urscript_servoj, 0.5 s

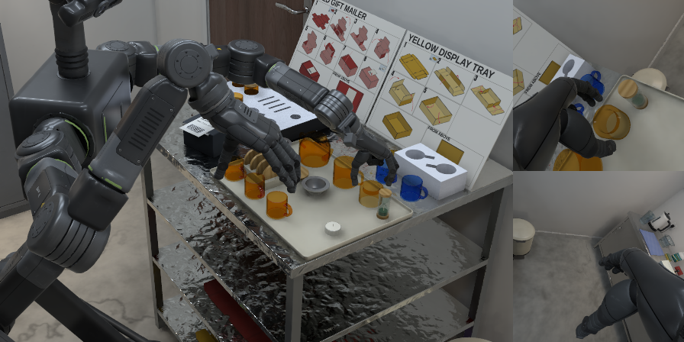R joints 111 63 -58 99 -96 107 -148, 429 -358 414, 0 0 -100, 100 0 0, 96, tips 15 -12 123, 21 106 124, 4 106 125, -13 107 122, -28 104 102. L joints 84 31 -88 74 51 -67 64, 649 194 69, 0 1 -100, -97 -23 0, 66, tips 15 -6 124, 24 -87 126, 6 -87 125, -10 -40 66, -21 -39 59. Torso joints 307. Base. Camera 550 -1325 1036, -10 84 -53, 99 12 0
servoj([1.9294, 1.1070, -1.0116, 1.7216, -1.6779, 1.8608, -2.5836]) # right
rq_move(0) # right
set_thumb([0.015, -0.012, 0.123]) # right
set_index([0.021, 0.106, 0.124]) # right
set_middle([0.004, 0.106, 0.125]) # right
set_ring([-0.013, 0.107, 0.122]) # right
set_little([-0.028, 0.104, 0.102]) # right
servoj([1.4621, 0.5418, -1.5335, 1.2862, 0.8891, -1.1711, 1.1130]) # left
rq_move(79) # left
set_thumb([0.015, -0.006, 0.124]) # left
set_index([0.024, -0.087, 0.126]) # left
set_middle([0.006, -0.087, 0.125]) # left
set_ring([-0.010, -0.040, 0.066]) # left
set_little([-0.021, -0.039, 0.059]) # left
set_torso([0.307])
set_base([0.000, 0.000, 0.0000])

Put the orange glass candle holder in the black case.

servoj([1.9280, 1.1078, -1.0120, 1.7227, -1.6779, 1.8595, -2.5831]) # right
servoj([1.4516, 0.5343, -1.5646, 1.2669, 0.8852, -1.1347, 1.1286]) # left
rq_move(108) # left
set_thumb([0.015, -0.012, 0.124]) # left
set_index([0.024, -0.082, 0.126]) # left
set_middle([0.006, -0.080, 0.125]) # left
set_ring([-0.010, -0.041, 0.066]) # left
set_base([0.000, 0.000, -0.0004])
